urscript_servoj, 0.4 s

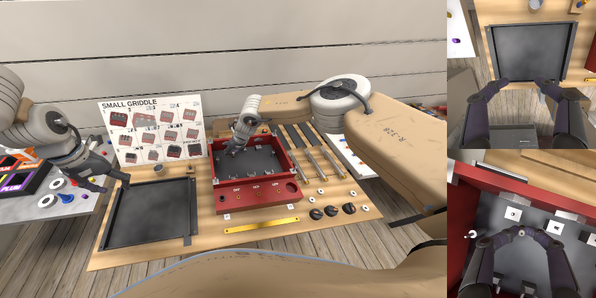R joints 88 5 -121 63 -48 0 -133, 524 -124 894, 27 10 -96, 27 -96 -3, 5, tips 0 -11 145, 0 11 146. L joints 126 38 -125 126 -65 15 -97, 326 272 1054, 0 0 -100, 0 -100 0, 44, tips 0 31 146, 0 -30 147. Torso joints 592. Base. Camera 94 -11 1456, 63 -10 -77, -15 -99 0
servoj([1.5348, 0.0957, -2.1138, 1.0992, -0.8358, 0.0061, -2.3156]) # right
rq_move(244) # right
set_thumb([0.000, -0.011, 0.145]) # right
set_index([0.000, 0.011, 0.146]) # right
servoj([2.1925, 0.6562, -2.1854, 2.1922, -1.1264, 0.2659, -1.6949]) # left
rq_move(165) # left
set_thumb([0.000, 0.031, 0.146]) # left
set_index([0.000, -0.030, 0.147]) # left
set_torso([0.592])
set_base([0.000, 0.000, 0.0000])

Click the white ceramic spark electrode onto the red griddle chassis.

servoj([1.5020, 0.0808, -2.1278, 1.0557, -0.8118, 0.0099, -2.3323]) # right
rq_move(255) # right
set_thumb([0.000, 0.011, 0.133]) # right
set_index([0.000, -0.021, 0.127]) # right
servoj([2.1915, 0.6548, -2.1858, 2.1876, -1.1263, 0.2674, -1.6978]) # left
set_index([0.000, -0.031, 0.146]) # left
